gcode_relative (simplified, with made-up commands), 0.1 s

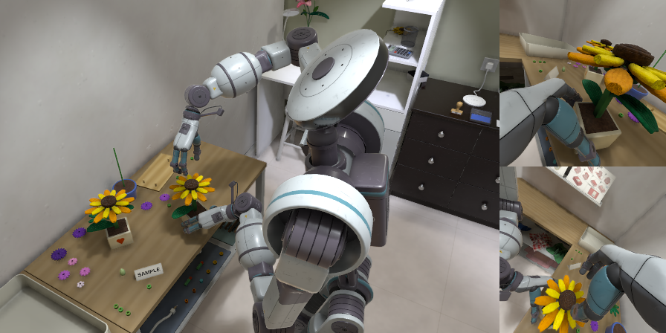R 554 -225 321, -1 0 -100, 18 98 0, 72, tips 21 12 153, 34 104 155, 9 104 155. L 532 -207 49, 64 -38 -67, -52 -86 0, 119, tips 22 12 152, 30 -128 154, 5 -128 155. Base. Camera -23 796 1271, 24 -73 -64, -95 -31 0

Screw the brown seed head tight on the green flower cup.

T1 G91 G1 X0.0 Y0.0 Z0.0 A0.0 B0.0 C0.0 S72.4
T2 G91 G1 X-6.6 Y3.3 Z1.7 A0.0 B0.0 C0.0 S118.4
